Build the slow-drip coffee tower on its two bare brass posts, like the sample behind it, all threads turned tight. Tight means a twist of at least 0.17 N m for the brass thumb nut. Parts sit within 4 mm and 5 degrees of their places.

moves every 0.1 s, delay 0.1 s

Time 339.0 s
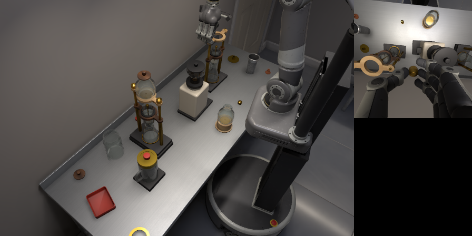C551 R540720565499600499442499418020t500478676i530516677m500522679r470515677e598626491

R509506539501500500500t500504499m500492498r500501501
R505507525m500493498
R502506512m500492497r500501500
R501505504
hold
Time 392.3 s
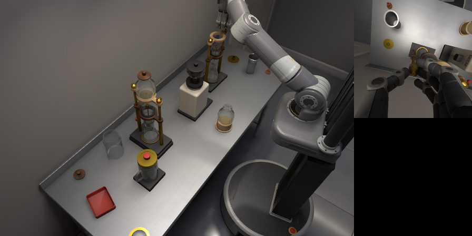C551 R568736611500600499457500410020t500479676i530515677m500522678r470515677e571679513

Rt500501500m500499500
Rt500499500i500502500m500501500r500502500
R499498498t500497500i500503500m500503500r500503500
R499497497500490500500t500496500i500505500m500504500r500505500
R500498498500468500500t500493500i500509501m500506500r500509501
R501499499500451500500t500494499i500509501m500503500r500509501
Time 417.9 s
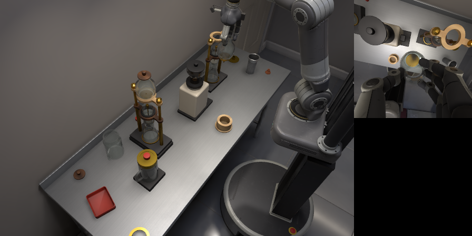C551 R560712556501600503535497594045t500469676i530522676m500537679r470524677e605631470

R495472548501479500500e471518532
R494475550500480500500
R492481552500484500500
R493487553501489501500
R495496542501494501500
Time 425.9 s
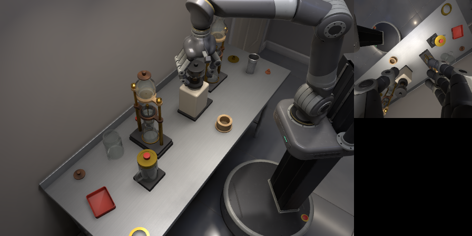C551 R518686440500600500403500475071t500452676i530545678m500546678r470545678e617626443

R500500500 B500500581
B500500581
B500500580
B500500578
B500500575
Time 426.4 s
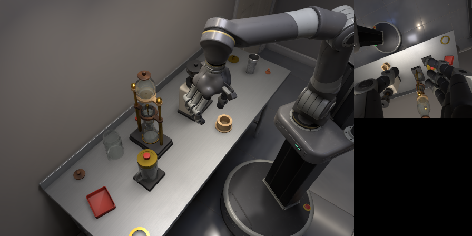C551 R529686399500600500415500447071t500452676i530545678m500546678r470545678e622626432

B500500573
B500500569
B500500564
B500500559
B500500554
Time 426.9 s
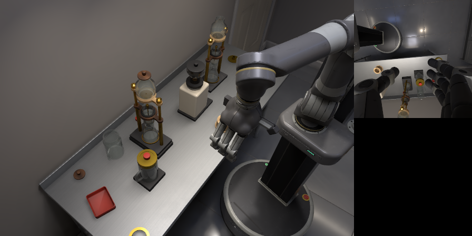C551 R548686368500600500432500427071t500452676i530545678m500546678r470545678e629626424

B500500548
B500500541
R499500501 B500500535
B500500528
B500500520
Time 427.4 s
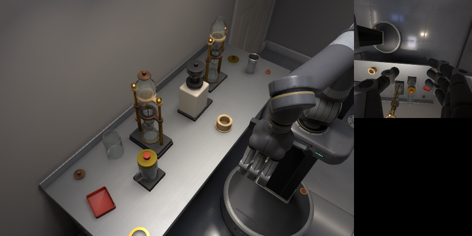C551 R562686352500600500444500417071t500452676i530545678m500546678r470545678e634626420

B500500512
R499500501
B502500497
B505500489
R499500500 B509500481
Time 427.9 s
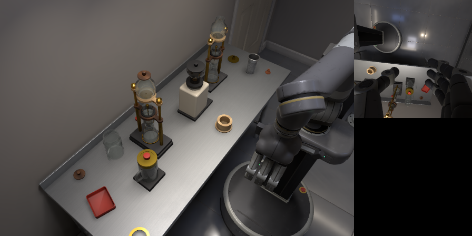C551 R562686351500600500445500417071t500452676i530545678m500546678r470545678e633626419

B514500472
B518499464
R498500500 B521499457
B524499452
B527499445
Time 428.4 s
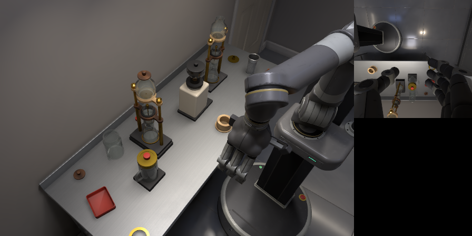C551 R541686358500600500433500425071t500452676i530545678m500546678r470545678e622626415

B530498439
B532498434
R499500501 B535498431
B536498427
B538497423
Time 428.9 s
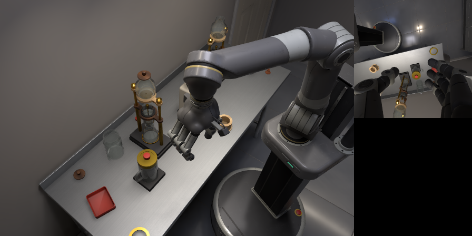C551 R507686378500600500416500445071t500452676i530545678m500546678r470545678e600626412

B539497421
R499500502 B540497421
B540497421
B539497421
B538497422
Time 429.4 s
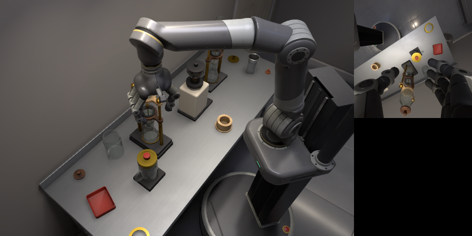C551 R475686412500600500404500474071t500452676i530545678m500546678r470545678e574626415

B538497424
R500500500 B536497428
B534497433
B532497437
B529498442
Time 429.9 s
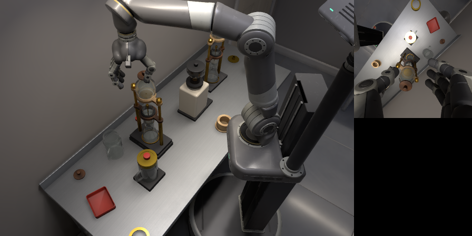C551 R457686449500600500400500502071t500452676i530545678m500546678r470545678e552626425

B526498449
R501500499 B523498455
B520498461
B516499468
B512499476
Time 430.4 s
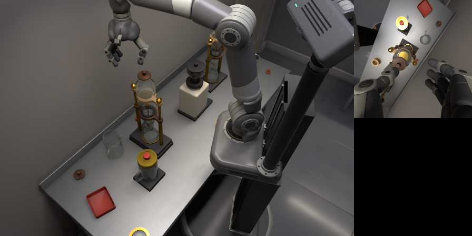C551 R450686474500600500402500519071t500452676i530545678m500546678r470545678e540626434

R501499498 B508499483
B504499490
hold
hold
hold
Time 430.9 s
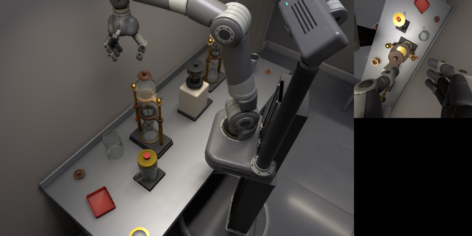C551 R450686478500600500402500521071t500452676i530545678m500546678r470545678e539626436

hold
hold
hold
hold
R493504495t500508500i500492500m500492500r500492500 B500500500
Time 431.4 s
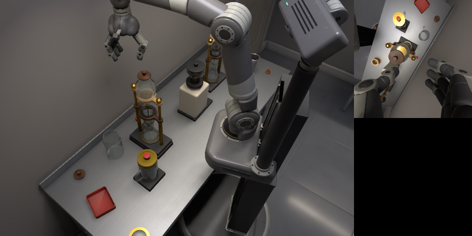C551 R450686479500600500402500522071t500452676i530545678m500546678r470545678e539626436

R484509490t500512500i500488500m500488500r500488500
R473517482t500512500i500488500m500488500r500488500
R464524475500498500500i500494500m500493500r500494500
R460529472500496501500t500505499m500498500
R459533470500494501500t500503500i500497500m500497500r500497500
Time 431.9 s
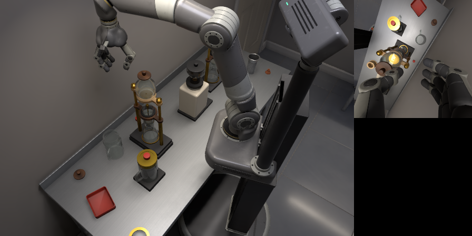C551 R434697468500600500402500519046t500464676i530533678m500534678r470534678e527630434

R462536470500492501500t500503499i500499500m500498500r500499500
R464539470500489502500t500508498i500496499m500495499r500496499
R468542471500488503500t500501500i500499500m500499500r500499500
R471545472500488502500t500506499i500497500m500497500r500497500
R474548473500488502500t500499502i500499501
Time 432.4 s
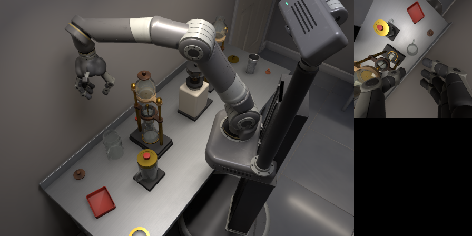C551 R415719451499600500400499499038t500469675i530530678m500531678r470531678e511639430

R475550475500488503500t500503500i500499500
R478550476500488503500t500498501
R479551477500488502500
R477552478499488502500e475523491
R476553478499488502500e474526492
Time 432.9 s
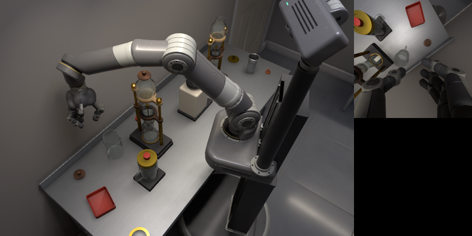C551 R402748438497600499403497476037t500469676i530529678m500529678r470529678e497650425

R475552479500488502500
R475551481500489502500
R474551481499488502500
R474552481499488502500
R474553482499490503500
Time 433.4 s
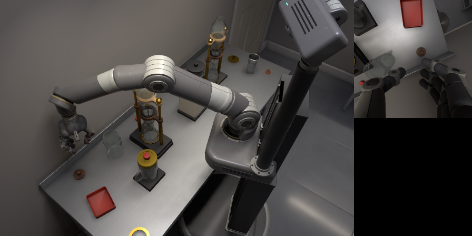C551 R387777427496600497411495455037t500469676i530529678m500529678r470529678e481670424

R475553483499492502500
R477551486500494502500
R480547489500496502500
R487536493
R493525497
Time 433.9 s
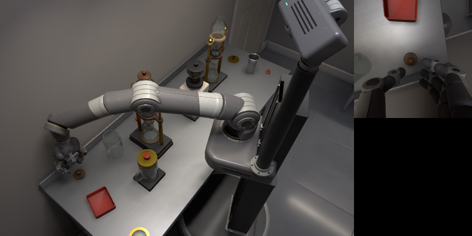C551 R376804419495600497416494447037t500469676i530529678m500529678r470529678e470695422

R497514499
R499507500
hold
R500501500
hold
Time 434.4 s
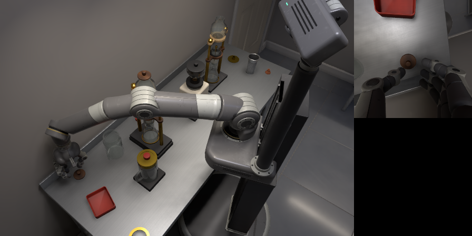C551 R375808418494600496416493447037t500469676i530529678m500529678r470529678e470698422

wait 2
R505507502t500504500i500497500m500496500r500497500
R510516502t500512500i500489500m500489500r500489500
R509522502500499500500t500512500m500489500
R504523501t500511500i500489500m500490500r500489500
R502519501t500503499i500499500m500499500r500499500
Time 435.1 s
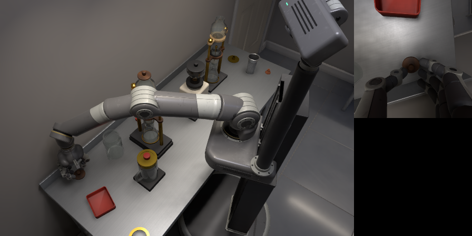C551 R379815419494600496416493446018t500478676i530520678m500519678r470520678e469700423

R500512500t500503500i500498500m500498500r500498500
R500506500t500502499
Rt500506498i500497499m500496499r500497499
Rt500509497i500496499m500494498r500496499
Ri500496499m500493498r500496499
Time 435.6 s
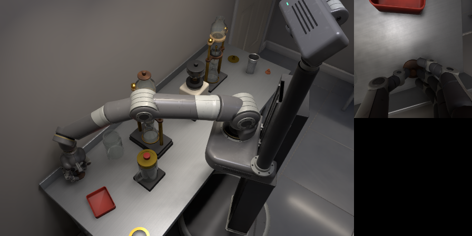C551 R379820419494600496416493446013t500482675i530517677m500519678r470516677e469702423

hold
Rm500492498
hold
Ri500499500m500491497r500499500
R500500500
R500492500
R501480500
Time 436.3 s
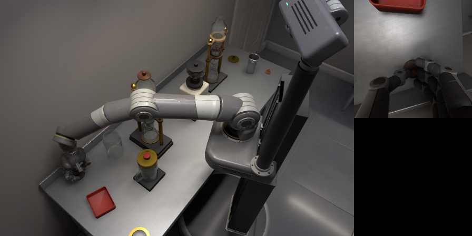C551 R379819419494600496416493446012t500483675i530513677m500519678r470513677e469701423

R502462501
R503448503
R506440507t500506498e513459499
R509436512
R512436515500501499500t500505498
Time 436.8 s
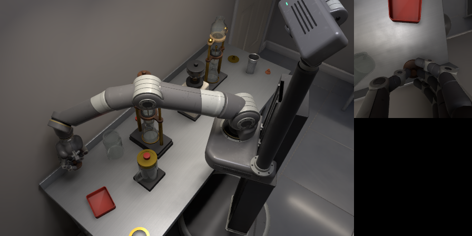C551 R381791422493600496416492446012t500483675i530513677m500519678r470513677e476680423

R516437520500502499500
R519439524500503499500t500505499
R522441526500505499500
R524444529500508499500i500501500
R526447532500510499500
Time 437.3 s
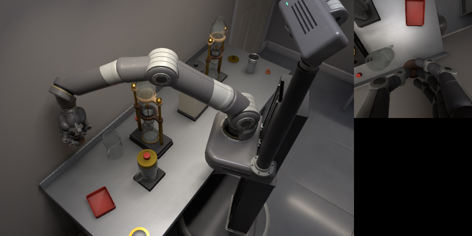C551 R392757435493600497412492453012t500483676i530513677m500519678r470513677e490657428

R528450535500512499500t500504499m500493498r500501500
R530452536500514499500
R531455538500516498500t500503499
R533457540500516498500i500501501r500501501e528478505
R534460542500516499500t500502499m500494498
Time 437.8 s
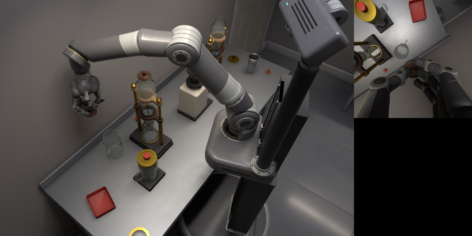C551 R409731455492600498403492479013t500483676i530514677m500519679r470513677e508641433

R535462542500516499500
R537464544501516499500r500501500
R537467545501517499500
R538469545500517499500
R539471546500516499500m500494498
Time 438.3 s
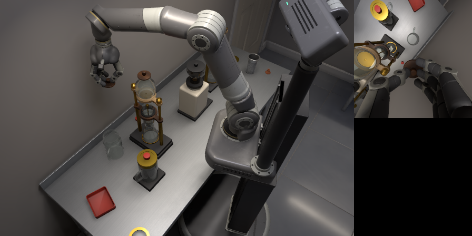C551 R429712479492600501401492510013t500482676i530515678m500519679r470515678e524631437

R541474548500516499500m500493498
R541477548500516499500
R542480548500516499500t500503499
R543483547500516499500
R544486547500516499500
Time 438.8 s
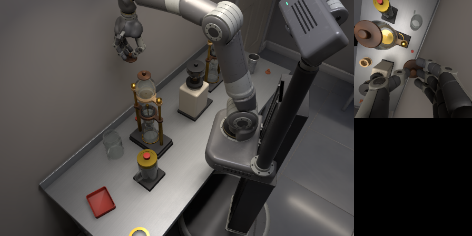C551 R453700506493600503408492540013t500482676i530515678m500518679r470515678e535628442

R544489547500516499500
R545492547501516499500
R547495546501516500500
R549497545500516500500
R549499544500516499500
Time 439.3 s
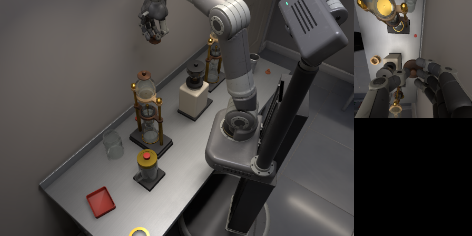C551 R479696532494600504425493566013t500482676i530515678m500518679r470515678e539627447

R548500544500516499500e496504511
R549500543500516500500e494505513
R550500542501516500500
R551499541501516499500
R552500541500515499500
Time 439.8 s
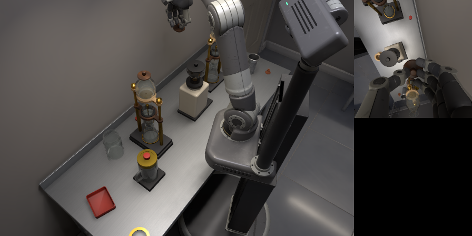C551 R507696556496600506449493586013t500482676i530515678m500518679r470515678e536630457

R551500541501513500500
R552501541501511500500
R553501540501509500500
R553503540501507500500
R552504539500505500500
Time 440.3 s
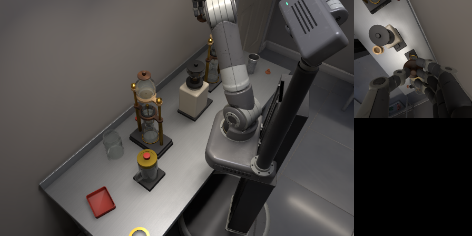C551 R536696578497600506467493594013t500482676i530515678m500518679r470515678e536637476

R549506536500503500500
R543509532
R532510523501501499500
R519509514
R508507506
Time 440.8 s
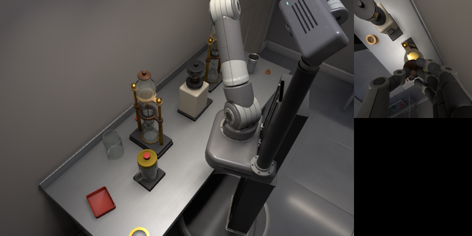C551 R557701594498600506471494595013t500482676i530515678m500518679r470515678e543647493

R502505502
R500503500501500500500
hold
hold
hold
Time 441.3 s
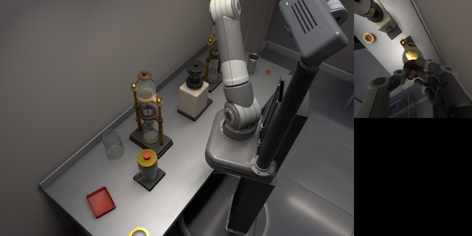C551 R558703594498600507471493595013t500482676i530515678m500518679r470515678e542647493

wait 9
R497500500
R495501501500499499500
R495503502
R496504501
R499506500501500500500
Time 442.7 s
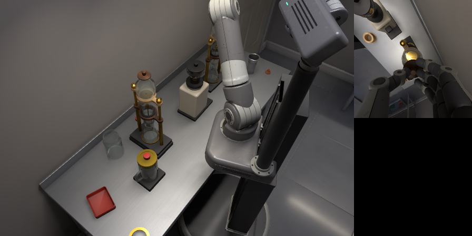C551 R556704595499600507470493595013t500482676i530515678m500518679r470515678e541647493

R500508500
R500507500
R500505500
hold
R500500500
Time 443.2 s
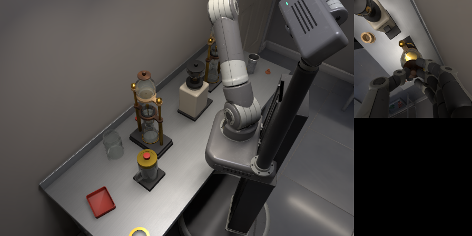C551 R556707595499600507470492595013t500482676i530515678m500518679r470515678e541647492

hold
R500500500
Rt500503499m500495498
Rt500501500m500498500
R500500500500499500500t500499500i500501500m500501500r500501500
R500500500t500498500i500503500m500502500r500503500
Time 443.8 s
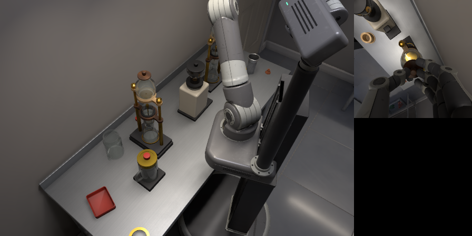C551 R556707595499600508469492595014t500482676i530515678m500519679r470515678e541647492

R500498500t500496500i500504500m500503500r500504500
R500490499500501500500t500495500i500505500m500504500r500505500
R501480498t500488499i500512500m500511499r500512500
R508467494499500500500t500481499i500518500m500517499r500519500
R516459487498500500500i500517500
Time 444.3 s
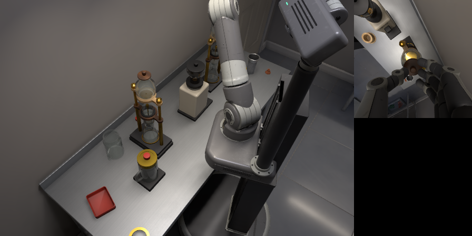C551 R556701594499600507469493595029t500474676i530524678m500526678r470524678e543646493

R527462476496500499500t500489500m500509500e512492494
R535469468495500499500e512488488
R532475469496500500500e513488487
R526480475497500500500
R515491486
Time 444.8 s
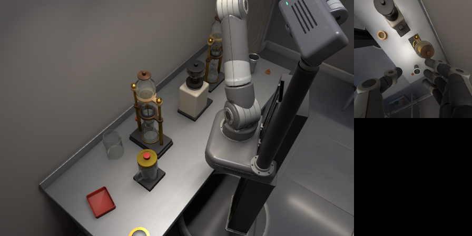C551 R572682580499600502470498595054t500460676i530538678m500538678r470537678e550640486

R505502495
R500507500
R500506500
R500504499499500500500
hold
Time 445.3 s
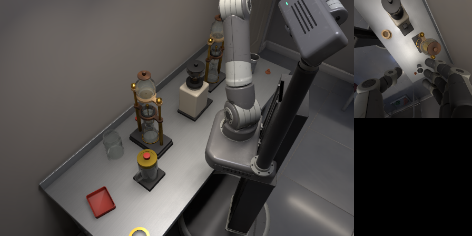C551 R574683578500600501469499595054t500460676i530538678m500538678r470537678e550640485

hold
hold
hold
hold
hold
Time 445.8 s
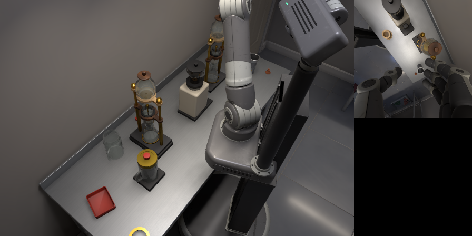C551 R574683578500600500469500595054t500460676i530538678m500538678r470537678e550640486

hold
hold
hold
hold
hold
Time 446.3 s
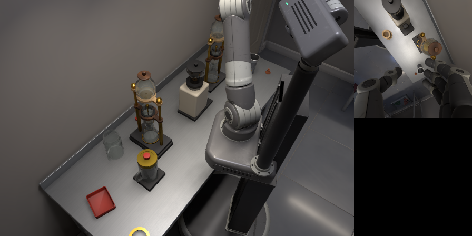C551 R574683578500600500469500595054t500460676i530538678m500538678r470537678e550640486

done
